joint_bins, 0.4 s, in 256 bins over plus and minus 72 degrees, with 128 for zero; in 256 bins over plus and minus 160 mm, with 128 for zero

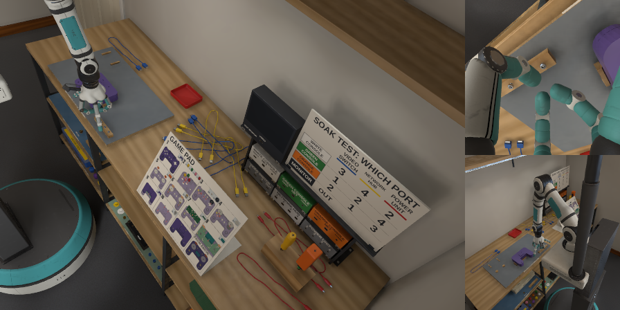R joints 11 44 126 0 10 -9, 437 -75 880, 0 0 -100, 100 -4 0, 17, tips 0 -16 133, 112 -37 129, 10 13 133, -9 13 133, -112 -36 130. Torso joints 829. Base. Camera 40 -1109 1983, 51 37 -78, 73 -66 17

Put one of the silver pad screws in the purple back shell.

128 132 126 128 126 128 28 128 128 128 128 128 128 128 128 128 128 128 128 128 128 128 128 128 128 128
